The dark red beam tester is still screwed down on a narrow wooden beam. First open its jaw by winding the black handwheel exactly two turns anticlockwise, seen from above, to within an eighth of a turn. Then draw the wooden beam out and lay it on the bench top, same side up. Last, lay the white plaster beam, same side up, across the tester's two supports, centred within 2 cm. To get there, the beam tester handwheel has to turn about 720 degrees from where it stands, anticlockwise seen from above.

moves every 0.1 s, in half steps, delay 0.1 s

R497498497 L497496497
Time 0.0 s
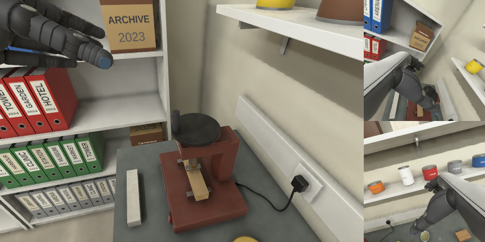C537 R541509194531560574595478478137t521485675i530648677m506649678r482650673l460647646e538508057 L472519325582548532539495408136t521515675i530352677m506351678r482350673l460353646e366575304

Lt510495502i500495498m500499500
Lt552463501i502479490m500487498r500495499l500499499
Lt582419481i505460476m500467494r498483494l496494496
Lt571384452i507452465m500451483r495459479l491486490
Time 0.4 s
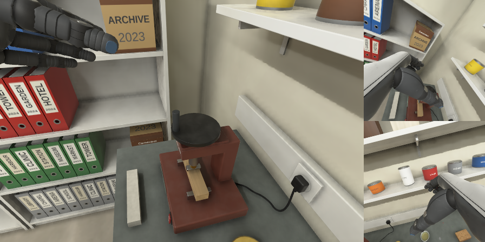C537 R541509194531560574595478478137t521485675i530648677m506649678r482650673l460647646e538508057 L472519325582548532539494408133t555496678i531342673m506343677r482347672l460354646e366574304

Lt514378433i506465472m501449471r494454471l485474478
Lt474413448i503483484m501473482r496472481l487476478
Lt474459475i502492492m501485487r498486487l492486486
L499498496t487489494i499497497m500496495r499493493
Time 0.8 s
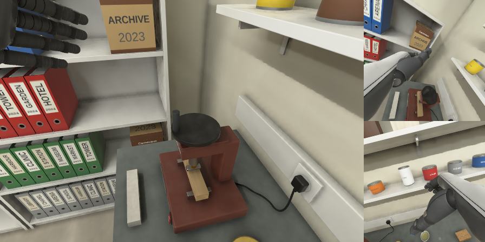C537 R541509194531560574595478478137t521485675i530648677m506649678r482650673l460647646e538508057 L472519325582548532539494408042t590360610i537305647m506289652r476301646l446332629e366574304

Lt497512510i491529522m499530519r499510508l499503502
Lt490531517i486580538m499607523r503576530l502532518
Lt475551515i489614529m502643475r508633499l515589510
Lt458561499i496590510m503610435r510624441l522606467
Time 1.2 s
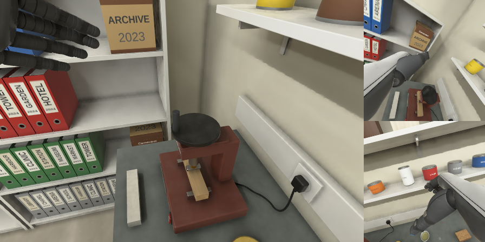C537 R541509194531560574595478478137t521485675i530648677m506649678r482650673l460647646e538508057 L472519325582548532539494408000t577376623i525355678m505360678r477345669l447351643e366574304

Lt461550492i501549497m504545436r508566426l517574438
Lt474531492r503514454l511525452
Lt489511496i500503499r500501488l504502483
Lt495504496i500505499m500500498r500500496l501500494
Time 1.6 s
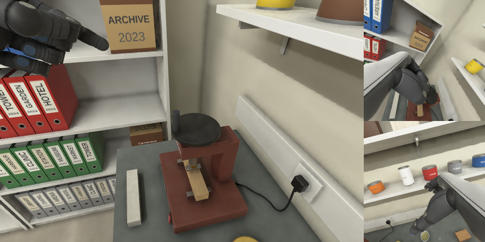C537 R541509194531560574595478478137t521485675i530648677m506649678r482650673l460647646e538508057 L472519325582548532539494408000t536433619i523424679m509438607r486443598l468445591e366574304

L499500499501502501500t498502497i501506498
L501502501504504504500t498501498
L507508505508506509500t499501499
L512516508511510515500
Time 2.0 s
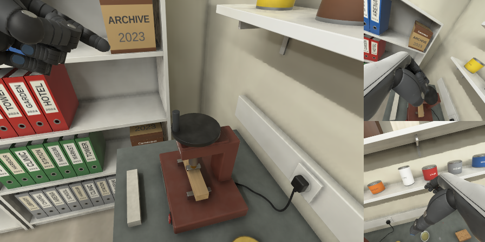C537 R541509194531560574595478478137t521485675i530648677m506649678r482650673l460647646e538508057 L472520325581549531537497407000t531437615i525432677m509438606r486443594l468445585e366575304

L518524514516514521500
L520528517519516524500
L523530517520518525500
L525530518521518527500
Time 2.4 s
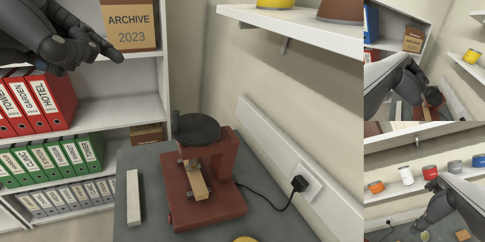C537 R541509194531560574595478478137t521485675i530648677m506649678r482650673l460647646e538508057 L476526329576558529527512404000t530438614i525432677m509438606r486443594l469445585e362576302

L525530518521518527500e473490497
L523530517520518525500e475486499
L523530517520520525500
L523532517521520527500
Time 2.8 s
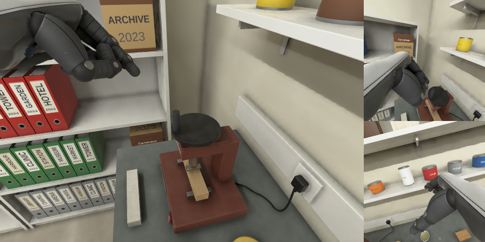C537 R541509194531560574595478478137t521485675i530648677m506649678r482650673l460647646e538508057 L481534333567569528510529405000t530438614i525432677m509438606r486443594l469445585e357574302

L525532518521518527500
L526532517520518525500
L526532517520518525500
L525532515520518525500
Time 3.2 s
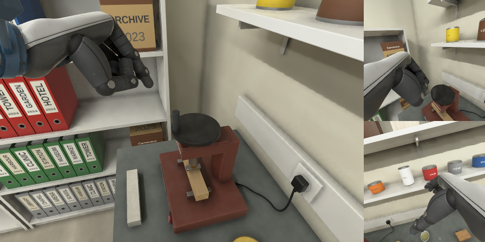C537 R541509194531560574595478478137t521485675i530648677m506649678r482650673l460647646e538508057 L486542338556577529490542410000t530438614i525432677m509438606r486443594l469445585e354570302

L525532515520520525500e490470507
L525532515521520527500
L525532515523520525500
L525532515520518525500
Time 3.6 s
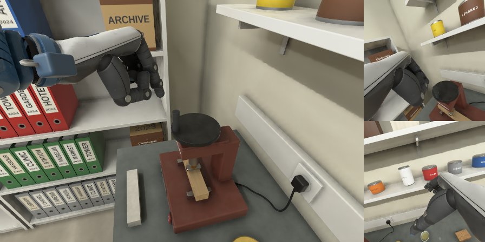C537 R541509194531560574595478478137t521485675i530648677m506649678r482650673l460647646e538508057 L491549342545583534469550419000t530438614i525432677m509438606r486443594l469445585e352564303

L523530514519518524500
L522526512516516521500
L515522508513512515500
L510510505509508510500
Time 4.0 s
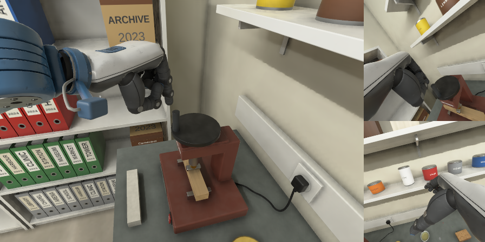C537 R541509194531560574595478478137t521485675i530648677m506649678r482650673l460647646e538508057 L496556346534585539451552430000t530438614i525432677m509438606r486443594l469445585e353559306

L504504499
L500500497503502500500
hold
hold
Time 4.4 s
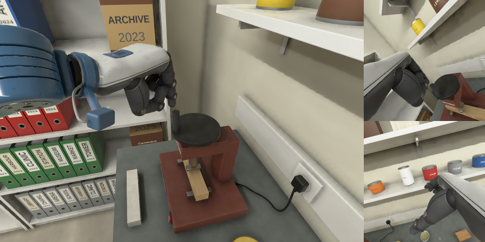C537 R541509194531560574595478478137t521485675i530648677m506649678r482650673l460647646e538508057 L497558347533585541447553434000t530438614i525432677m509438606r486443594l469445585e353557306

L497496497500500500500
hold
L500496503
L504500529
L507510556e507484507
L506530567e501490504
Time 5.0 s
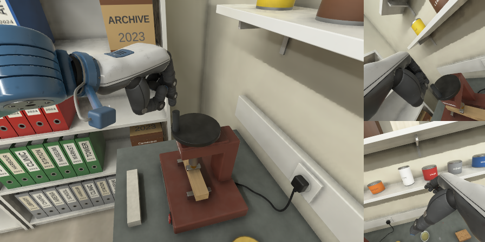C537 R541509194531560574595478478137t521485675i530648677m506649678r482650673l460647646e538508057 L497558349533585541447553434000t530438614i525432677m509438606r486443594l469445585e353557306

L505546557e501496501
L499552525
L493546493
L488528468
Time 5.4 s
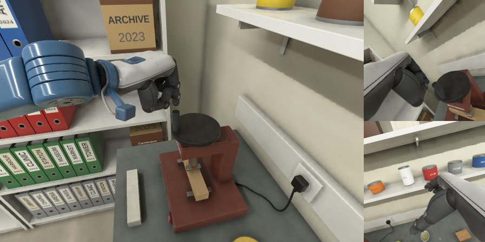C537 R541509194531560574595478478137t521485675i530648677m506649678r482650673l460647646e538508057 L499567361532585541447552433000t530438614i525432677m509438606r486443594l469445585e353557306

L489508458
L496498450
L503498449e507488507
L513498445i499499501
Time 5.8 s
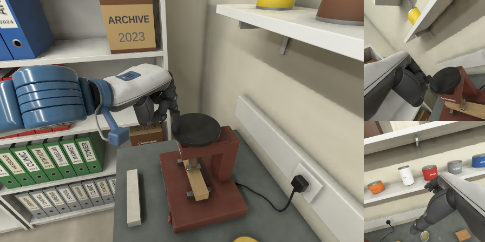C537 R541509194531560574595478478137t521485675i530648677m506649678r482650673l460647646e538508057 L497571353533585542447553434000t530438614i525431677m509438606r486443594l469445585e351561304

L524496443
L537496445i500501500
L549496453i500504499
L558496466i500503499e559412541
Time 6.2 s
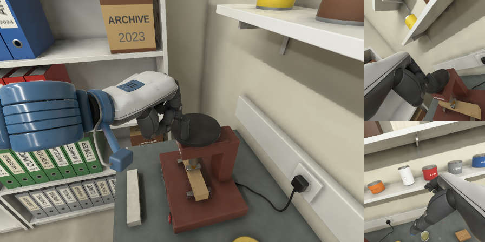C537 R541509194531560574595478478137t521485675i530648677m506649678r482650673l460647646e538509057 L502571343533585542448553433000t530438614i524430677m509438606r486443594l469445585e355557307

L563496478
L564496493
L563494508
L558494523
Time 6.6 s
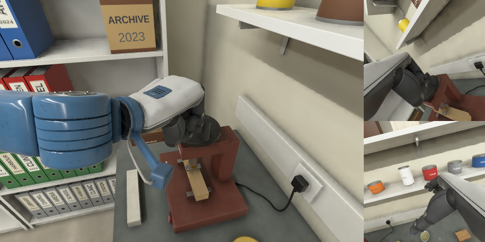C537 R541509194531560574595478478137t521485675i530648677m506649678r482650673l460647646e538508057 L515571339533585542447553433000t530438614i525434676m509438606r486443594l469445585e367539315

L551494535
L538496549i499497501
L527494557
L512494562i499496501
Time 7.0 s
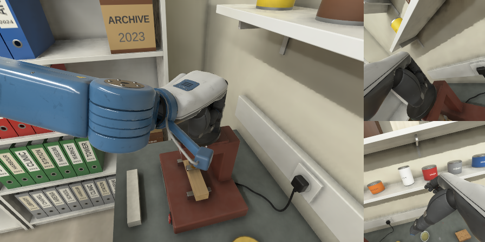C537 R541509194531560574595478478137t521485675i530648677m506649678r482650673l460647646e538508058 L526571346532585541447552433000t530438614i525435676m509438606r486443594l469445585e378521318

L498494564i499495501
L482496564
L467496559
L453496553
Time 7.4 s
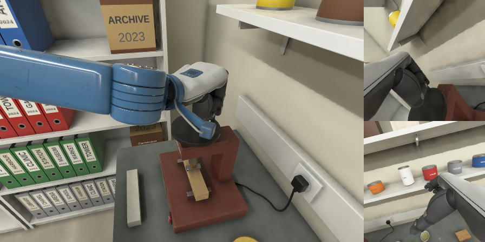C537 R541509194531560574595478478137t521485675i530648677m506649678r482650673l460647646e538508058 L527571359532585541447552433000t530438614i525435676m509438606r486443594l469445585e378521318

L442496544i499494502e452580489
L435498529e449590482
L430500515i499493502e449590476
L431498498e452580473
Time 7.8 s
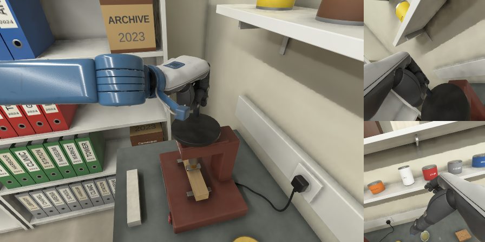C537 R541509194531560574595478478137t521485675i530648677m506649678r482650673l460647646e538508057 L517571368533585541447552434000t530438614i524432677m509438606r486443594l469445585e368538315

L431500484i499496501
R499498496 L437500468
L444500456
L456500442
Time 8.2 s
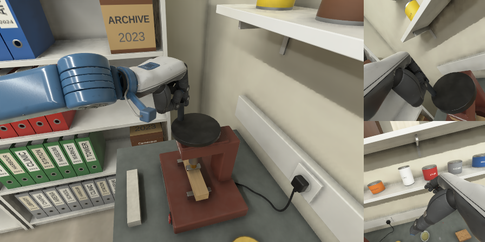C537 R541509194531560574595478478137t521485675i530648677m506649678r482650673l460647646e538508057 L504570366533585541447553434000t530438614i524430677m509438606r486443594l469445585e357556308

L468500435i500499500e478522485
L484498431e489506494
L498498429i500499500e503494503
L515498430
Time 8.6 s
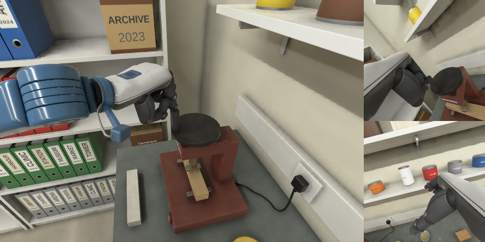C537 R541509194531560574595478478137t521485675i530648677m506649678r482650673l460647646e538509057 L497571355533584542448554434000t530438614i524431677m509438606r486443594l469445585e351563304

L529498434
L543498443i499496501
L552496453e552430540
L560496465e560410543
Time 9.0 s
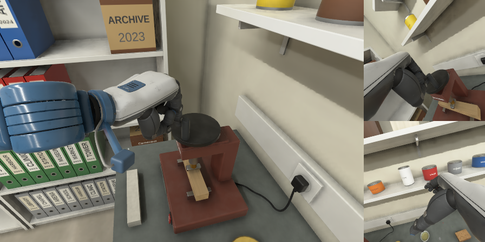C537 R541509194531560574595478478137t521485675i530648677m506649678r482650673l460647646e538509057 L502571342533585542448553433000t530438614i525433676m509438606r486443594l469445585e356559307

L563496481i499495502e564394542
L565496498i499495502
L563496510i499497501
L557494524
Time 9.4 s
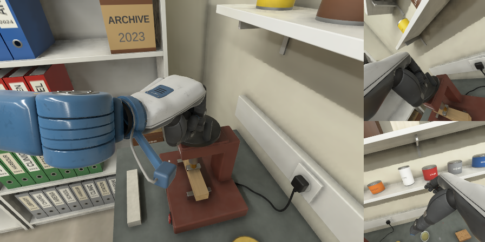C537 R541509194531560574595478478137t521485675i530648677m506649678r482650673l460647646e538508057 L515571339532585542448553433000t530438614i524429678m509438606r486443594l469445585e368539315

L548492538i500499500
L537494550
L524496559
L509496564i499495502
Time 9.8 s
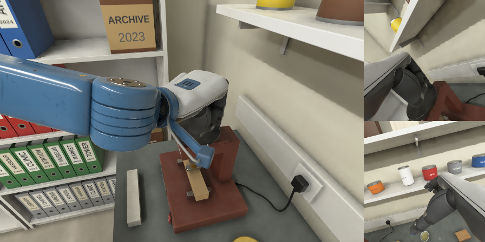C537 R541509194531560574595478478137t521485675i530648677m506649678r482650673l460647646e538508057 L527571346532585541447552433000t530438614i525434676m509438606r486443594l469445585e379519318

L494496565i499494502
L475496562
L463496558i499500500
L451496550i499499500
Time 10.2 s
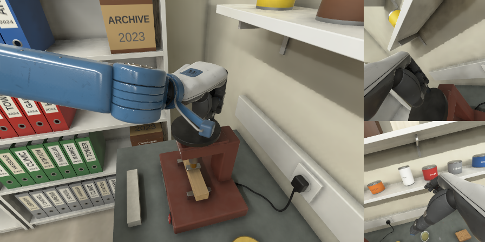C537 R541509194531560574595478478137t521485675i530648677m506649678r482650673l460647646e538508058 L527571360532585541447552433000t530438614i524431677m509438606r486443594l469445585e378520318

L441496539e453594486
L434500525e449598479
L430500509i499497501
L430500493i500502500
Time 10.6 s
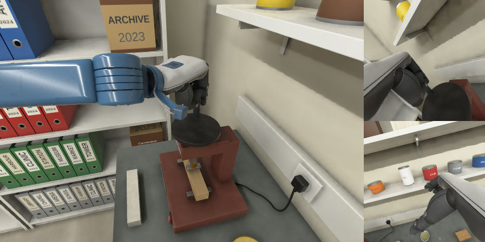C537 R541509194531560574595478478137t521485675i530648677m506649678r482650673l460647646e538508057 L517571368533585541447552434000t530438614i524429677m509438606r486443594l469445585e367541314

L432500478
L437500465i500504499
L447500453i500504499e466542474
L460500447i500504499e471528480
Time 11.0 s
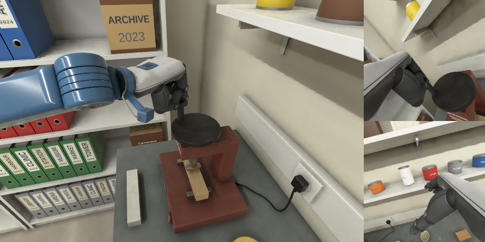C537 R541509194531560574595478478137t521485675i530648677m506649678r482650673l460647646e538509057 L503570366533585541447553434000t530438614i524430678m509438606r486443594l469445585e357559307

L472498445e482516486
L483500451i501504499
L493494463i500504499
L498482486
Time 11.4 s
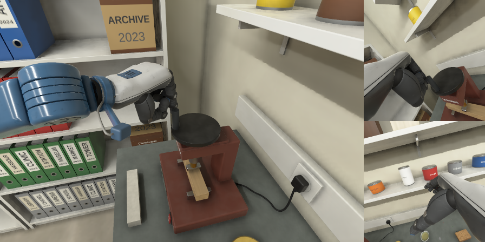C537 R541509194531560574595478478137t521485675i530648677m506649678r482650673l460647646e538508057 L497570356533584542448554434000t530438614i524431677m509438606r486443594l469445585e352565303

L500462506
L499438511i499500500
L498430504i500498501e519462521
L499448499i500498501
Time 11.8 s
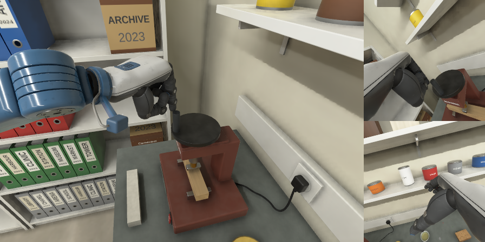C537 R541509194531560574595478478137t521485675i530648677m506649678r482650673l460647646e538508057 L497564356533585541447553433000t530438614i525435676m509438606r486443594l469445585e353563304

hold
Li500499500
hold
hold
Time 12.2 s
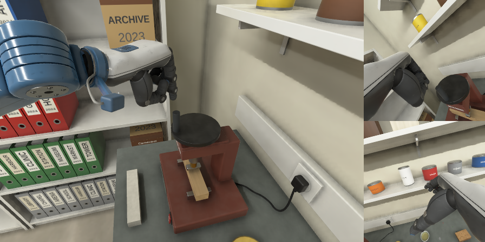C537 R541509194531560574595478478137t521485675i530648677m506649678r482650673l460647646e538508057 L497558356533585541447553433000t530438614i525433677m509438606r486443594l469445585e354560306

Li499500500
L496494496i500501500
L495492494
Li500499500
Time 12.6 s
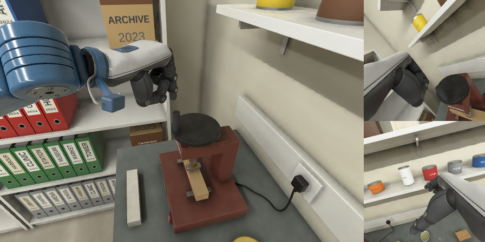C537 R541509194531560574595478478137t521485675i530648677m506649678r482650673l460647646e538508057 L497558356533585541447553434000t530438614i524432677m509438606r486443594l469445585e354560306

Li500499500
hold
Li500501500
Lt499499502i500498501
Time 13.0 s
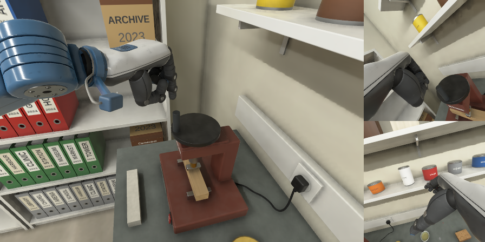C537 R541509194531560574595478478137t521485675i530648677m506649678r482650673l460647646e538508057 L497558356533585541447553434000t530438614i525432677m509438606r486443594l469445585e354560306

Lt498501522i499480505m499500514
Lt495522552i500450506m498489541
Lt493562558i506433501m499450565l501500500
Lt494569538i508442496m501419555
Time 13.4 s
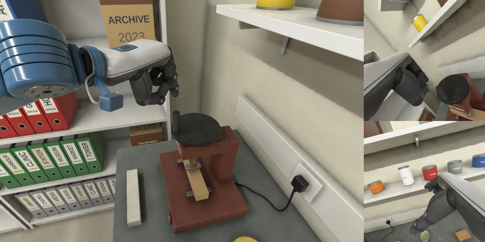C537 R541509194531560574595478478137t521485675i530648677m506649678r482650673l460647646e538508057 L497558356533585541447553434000t528440639i524412682m508438623r486443594l469445585e354560306

Lt497553511i508466495m502428529l501499500
Lt499525498i505481495m502463506
Lt499510497m501486499
Lt499505499
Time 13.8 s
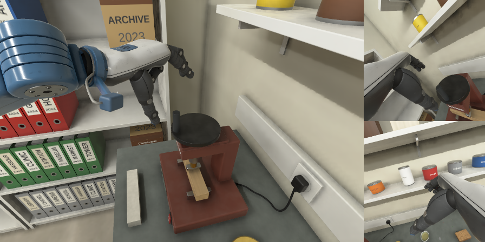C537 R541509194531560574595478478137t521485675i530648677m506649678r482650673l460647646e538508057 L497558356533585541447553434134t522511677i533355678m509356679r486443594l469445585e354560306

L496498501499502501500t500495501i500505501m500502500
L492496510496504501500t500490501i500509501m500508500
L487496525493508501500t500487501i500512501m500512500
L479494546487514501500t500488500i500511500m500511500
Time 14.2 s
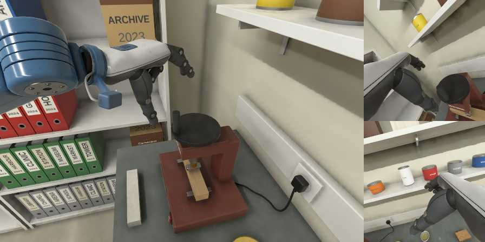C537 R541509194531560574595478478137t521485675i530648677m506649678r482650673l460647646e538508057 L497558357533586540446552434131t522509677i533357678m509356678r486443594l469444585e354560306

L472494565482520500500t500489500i500510500m500511500
L467494580479524500500t500489500i500510500m500511500
L469500585476526500500t500489500i500510500m500511500
L475510579476528500500t500489500i500511500m500511500e511468515
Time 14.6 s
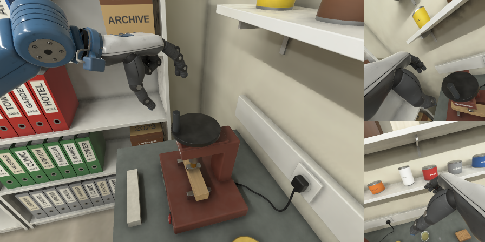C537 R541509194531560574595478478137t521485675i530648677m506649678r482650673l460647646e538508057 L492558368536590525436543436102t522495677i534371678m509371678r486443594l469444585e353561305

R499498496 L487528563476528500500t500489500i500511500m500511500e516462518
L500552545479526500500t500490500i500511500m500511500
L512576532479526500500t500490500i500511500m500511500
L523594520477526502500t500491500i500511500m500511500
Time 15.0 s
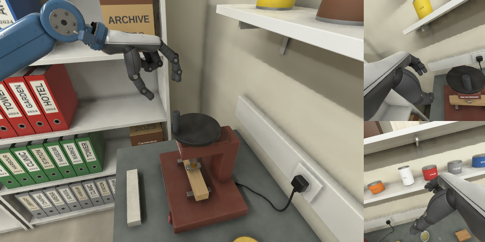C537 R541509194531560574595478478137t521485675i530648677m506649678r482650673l460647646e538509057 L490564381537593501423531444075t522481677i534385678m509385678r486443594l469444585e356554308

L526592514479522500500t500493500i500505500m500505500
L521574508483516499500t500498500i500504500m500504500
L514558504489512499500t500502500i500501500m500501500
L511550501492510500500t500496499i500504499m500504499r500500499l501500499e534452517
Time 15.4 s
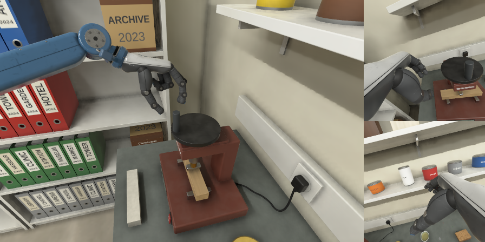C537 R541509194531560574595478478137t521485675i530648677m506649678r482650673l460647646e538508057 L495583384534592480414522454057t522472677i534395678m509394678r486443594l469444585e365548313

L510542499492510500500t500498500i500501500m500501500r499500500e539438519
L506530497494506500500t500495500i500502500m500503500r500500499e533448516
L503518497497502500500t500501500i500498500m500499500r500500501e525466510
L500518494497502500500m500499500
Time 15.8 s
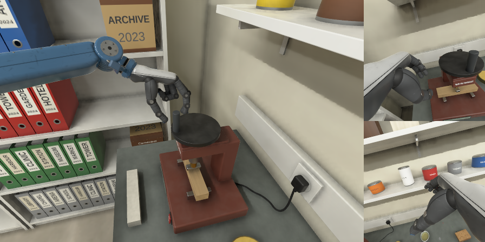C537 R541509194531560574595478478137t521485675i530648677m506649678r482650673l460647646e538508057 L498592384532590471411519459052t522470676i534397678m509397678r486443594l470444584e371538316

L500516492
L499514490499502501500
L498512489499502501500
L499512490497504500500
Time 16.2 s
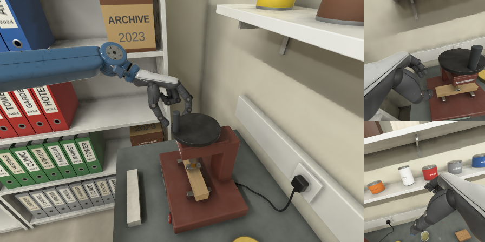C537 R541509194531560574595478478137t521485675i530648677m506649678r482650673l460647646e538508057 L499596384531590469410518460055t522472676i534396678m509396678r486443594l470444584e374536317

L499516490497504500500
L503514489497504500500
L503516489497504500500
L513534475494506500500
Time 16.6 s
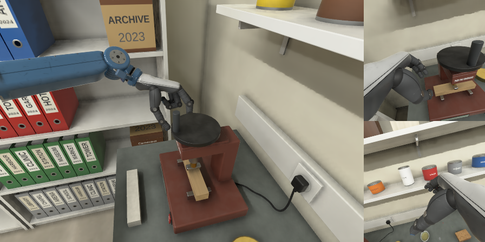C537 R541509194531560574595478478137t521485675i530648677m506649678r482650673l460647646e538508057 L500600383530589466409517462055t522472676i534396678m509396678r486443594l470444584e377542316

L522560456493508501500
L528570445493508501500
L528562445494508500500
L519544456496506498500
